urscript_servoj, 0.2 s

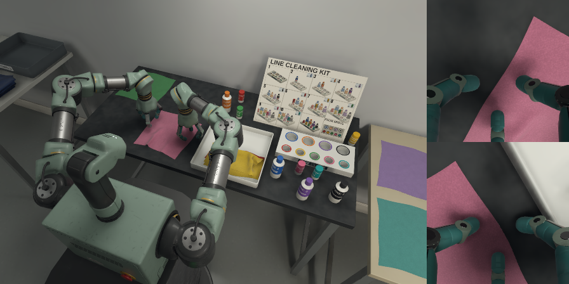R joints 96 -1 -98 64 -120 107 5, 568 37 26, 5 -7 -100, -90 -43 -1, 51, tips 0 -33 147, 29 16 147, -29 17 147. L joints 109 34 -121 82 -102 87 -17, 588 260 27, 6 7 -100, 82 -57 1, 50, tips 0 33 147, 29 -17 147, -29 -17 147. Torso joints 242. Base. Camera -173 -342 946, 61 22 -76, 35 -94 0
servoj([1.6769, -0.0101, -1.7077, 1.1221, -2.0872, 1.8627, 0.0897]) # right
rq_move(164) # right
set_thumb([0.000, -0.033, 0.147]) # right
set_index([0.029, 0.016, 0.147]) # right
set_middle([-0.029, 0.017, 0.147]) # right
servoj([1.9040, 0.5870, -2.1115, 1.4256, -1.7728, 1.5155, -0.3023]) # left
rq_move(165) # left
set_thumb([0.000, 0.033, 0.147]) # left
set_index([0.029, -0.017, 0.147]) # left
set_middle([-0.029, -0.017, 0.147]) # left
set_torso([0.242])
set_base([0.000, 0.000, 0.0000])

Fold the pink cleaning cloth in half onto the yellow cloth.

servoj([1.6585, -0.0110, -1.7125, 1.1167, -2.0937, 1.8462, 0.0955]) # right
servoj([1.8812, 0.5828, -2.1112, 1.4113, -1.7766, 1.4979, -0.3032]) # left
rq_move(164) # left
set_base([0.000, 0.000, 0.0001])
